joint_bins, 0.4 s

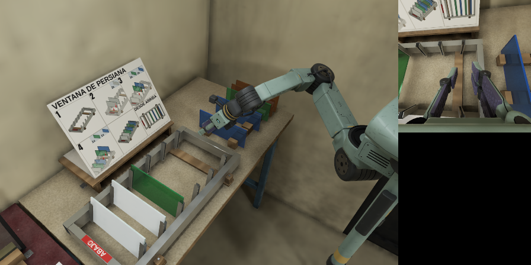R joints 35 105 -74 123 -104 81 79, 695 248 168, 57 24 -79, 27 -96 -10, 30. Torso joints 618. Camera 67 791 890, 58 -47 -67, -62 -78 2

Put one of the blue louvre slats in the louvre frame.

175 120 135 139 133 124 88 64 128
